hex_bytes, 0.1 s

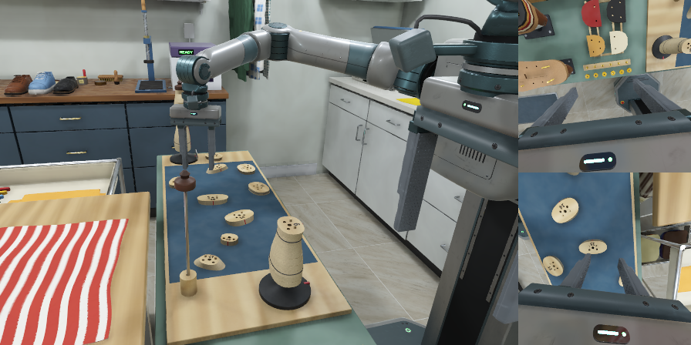R -159 384 924, 1 100 -1, -100 1 6, 62. L 197 212 290, 0 100 0, -27 0 96, 128. Base. Camera 509, 1 40 92, 100 -3 0

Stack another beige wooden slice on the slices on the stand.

71C8EB87C8007E6845832800800800800800800000800800800
